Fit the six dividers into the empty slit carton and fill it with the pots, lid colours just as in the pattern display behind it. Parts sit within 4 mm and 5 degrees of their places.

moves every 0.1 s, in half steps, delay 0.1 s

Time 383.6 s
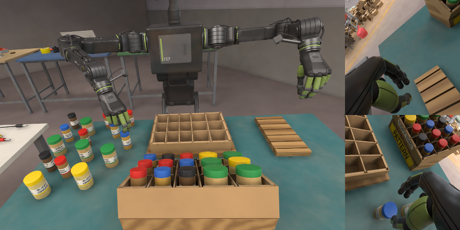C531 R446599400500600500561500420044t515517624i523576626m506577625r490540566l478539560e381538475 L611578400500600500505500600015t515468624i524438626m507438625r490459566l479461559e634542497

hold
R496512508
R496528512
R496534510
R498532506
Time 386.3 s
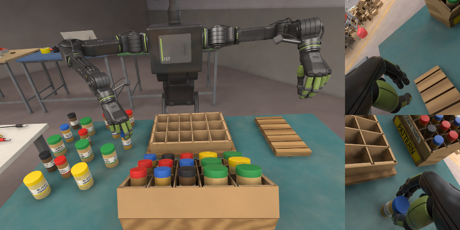C531 R446607401500600500561500420030t515523624i524567625m506568625r490540562l479539556e381542475 L611578400500600500505500600015t515468624i524438626m507438625r490459566l479461559e634542497

R510430510500498500500
R528418524500494500500r500500497l500500498e502462504
R551424539500490500500r500501497l500500498
R573444555502486500500
R587468565502482500500
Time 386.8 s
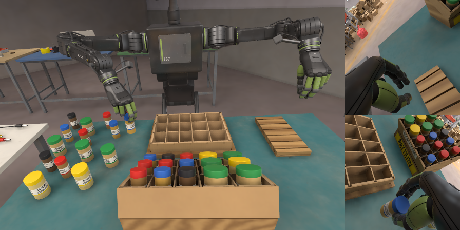C531 R456591409500600500566500425030t515523624i524568625m506568625r490540559l479539553e382534476 L611578400500600500505500600015t515468624i524438626m507438625r490459566l479461559e634542497

R591486568500480500500t501509499i499494499m500496499r500501498l500501499
R589498569500482500500
R585508567500482500500t501510498i499493498l500501499e535484461
R571516555500486498500t501511497m500496498r499501499l500501499
R549524539500490498500
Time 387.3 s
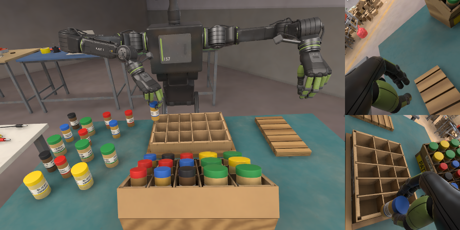C531 R479591426500600500577500436029t515523624i524567625m506568625r490541557l478541552e389530467 L611578400500600500505500600015t515468624i524438626m507438625r490459566l479461559e634541497

R524522524t501509498i499495499m500497499r500501499l500501499
R506512510t501508499r500501499
Rr500501500
R498498502500498500500
hold
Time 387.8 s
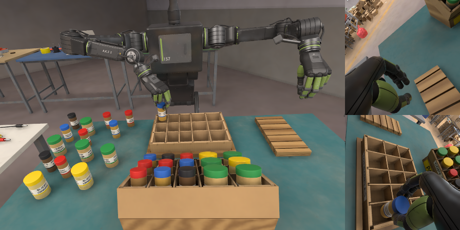C531 R483595429500600500579500438030t515522624i524567625m506568625r490543556l478542551e391532464 L611578400500600500505500600015t515468624i524438626m507438625r490459566l479461559e634541497

hold
hold
R494514506500500498500
R492530510498500496500
R494548510
R496558504500500498500
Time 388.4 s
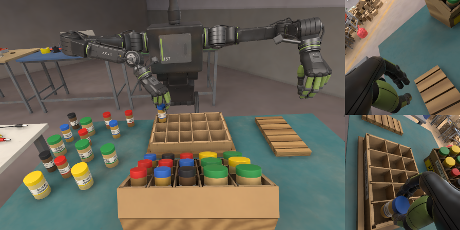C531 R482599430501600499579498439030t515522624i524567625m506568625r490543556l478542551e390536465 L611578400500600500505500600015t515468624i524438626m507438625r490459566l479461559e634541497

R498552502
R498536502
R500518502
hold
Rt501510498
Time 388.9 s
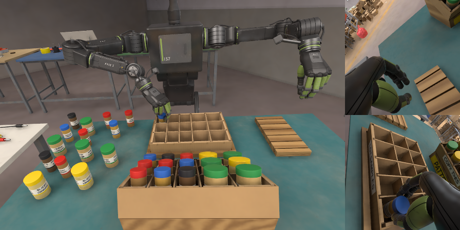C531 R482609430502600500579498439030t515522624i524567625m506567625r490543556l478542551e390542464 L611578400500600500505500600015t515468624i524438626m507438625r490459566l479461559e634541497

Rt501511498i499494499
R498498502t501512498m500496499
hold
Ri499493498
hold
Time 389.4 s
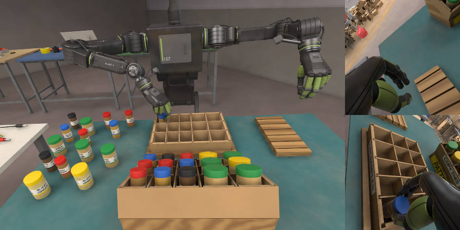C531 R482609430502600500579498439029t515523624i524567626m506567625r490543556l478542551e390541464 L611578400500600500505500600015t515468624i524438626m507438625r490459566l479461559e634541496

R498498502
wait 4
Rt501505499i500497499m500498499
Rt500499500i500501500m500501500
Rt500498500i500502500m500502500
Rt500496500i500504500m500504500
Rt500495500i500508500m500507500r500499502l500499502
Rt500496500r500497504l500499503
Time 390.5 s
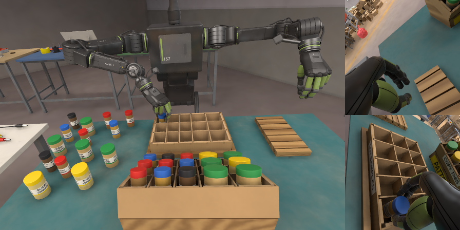C531 R482609430502600500579498439041t514518624i524573626m506573625r490542557l478541552e390541464 L611578400500600500505500600015t515468624i524438626m507438625r490459566l479461559e634541497

Rt501500500i500504500m500503500r500498506l501497504
Rr500499504l501499505
R496486502
R494464500r500500502l500500503
R476456490500506500500r500500502
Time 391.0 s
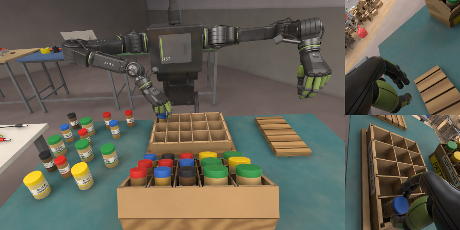C531 R482606429502600500579498439042t515518624i524576626m506575625r490540563l478539558e390540464 L611578400500600500505500600015t515468624i524438626m507438625r490459566l479461559e634541497

R450466477500512500500r500500502l500500502
R419478461500518500500r500500502
R395488448500522500500r500500502
R383494442500524502500e461498557
R381498440500526502500l501500500e469502549
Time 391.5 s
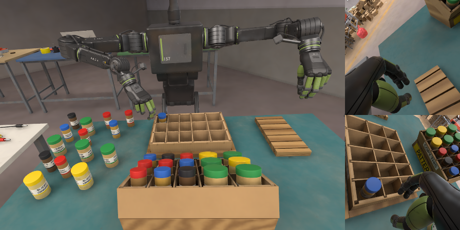C531 R460600418502600500567499426042t515518624i524576626m506575625r490540566l478539560e380538477 L611578400500600500505500600015t515468624i524438626m507438625r490459566l479461559e634541497

R381498440500526502500e475504542
R381498440500526500500e483506532
R381498440500526500500e486506526
R381498440500526502500e490506518
R379500442500526502500e496504508
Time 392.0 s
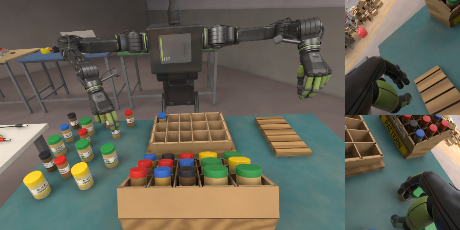C531 R425600400501600500546499411042t515518624i524576626m506575625r490540566l479539560e375540486 L611578400500600500505500600015t515468624i524438626m507438625r490459566l479461559e634541497

R381498440500526502500
R381498440500526502500
R383498440500526502500
R383498440498526502500
R387500442498524502500
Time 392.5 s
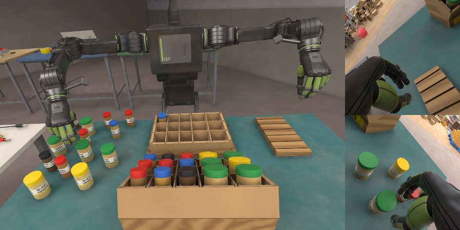C531 R396600385501600500525500403042t515518624i524576626m506575625r490540566l479539560e377542482 L611578400500600500505500600015t515468624i524438626m507438625r490459566l479461559e634542497

R403502452500522502500e525504456
R427502463500518502500
R456498477498510502500
R482500492
hold
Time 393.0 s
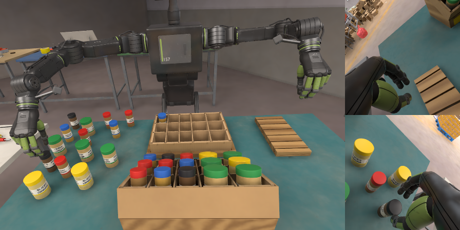C531 R379601376501600500513500401042t515518624i524576626m506575625r490540566l479539560e382543474 L611578400500600500505500600015t515468624i524438626m507438625r490459566l479461559e634542497

hold
R500500502t500499500i500501500m500501500
R500516500
R500532498
R500536498
R500532502
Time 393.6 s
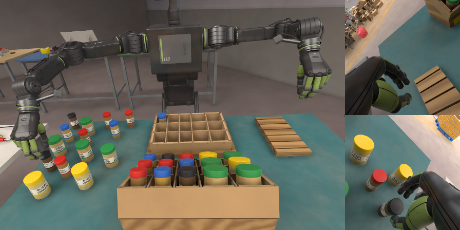C531 R378606375500600500513500401044t515518624i524576626m506576625r490540566l479539560e383546473 L611578400500600500505500600015t515468624i524438626m507438625r490459566l479461559e634542497

R500518504
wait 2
R500498502
hold
Rt500505500i500495500m500495500
hold
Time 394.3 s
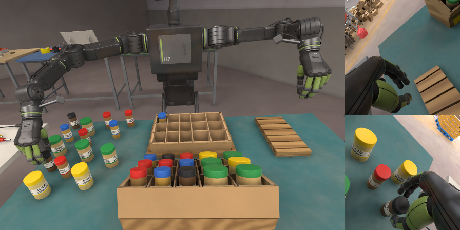C531 R379609375500600500513500401043t515518624i524576626m506576625r490540566l479539560e383547473 L611578400500600500505500600015t515468624i524438626m507438625r490459566l479461559e634542497

Rt500505500i500494500
Rt500504500i500494500m500495500
Rt500504500i500494500
Rt500499500i500497500m500495500
Rt500503499m500500499
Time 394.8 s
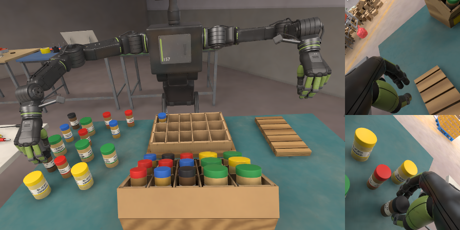C531 R379609375500600500513500401031t515522625i524568626m506569625r490540566l479539560e383547473 L611578400500600500505500600015t515468624i524438626m507438625r490459566l479461559e634542497

Rt500509498i499497499m500499499r500500499l500500499
Rt501514497i499495499m500497499r500500497l500500497
Rm500495499
R500480502i499493499r500500497
R500448502i499493498m500494498r500500497l501501498
